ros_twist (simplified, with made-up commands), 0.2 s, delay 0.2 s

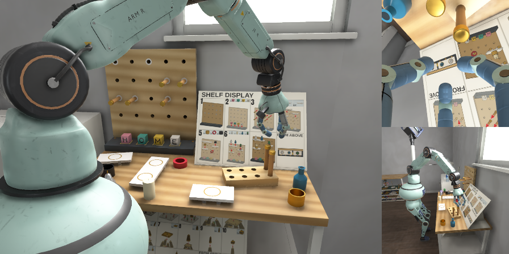R 487 -462 168, 18 -20 -96, 87 50 5, 33, tips 0 -24 147, 21 12 147, -21 12 146. Base. Camera -424 -311 502, 93 15 -33, 15 -99 -2

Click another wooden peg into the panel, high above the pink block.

twist: {linear: {x: -0.070, y: 0.035, z: -0.042}, angular: {x: 0.32, y: 0.22, z: -0.14}}
gripper: {position: 0.033}
thumb: {thumb_x: 0.000, thumb_y: 0.000, thumb_z: 0.000}
index: {index_x: 0.000, index_y: 0.000, index_z: 0.000}
middle: {middle_x: 0.000, middle_y: 0.000, middle_z: 0.000}
cmd_vel: {linear: {x: 0.000, y: 0.000}, angular: {z: 0.00}}
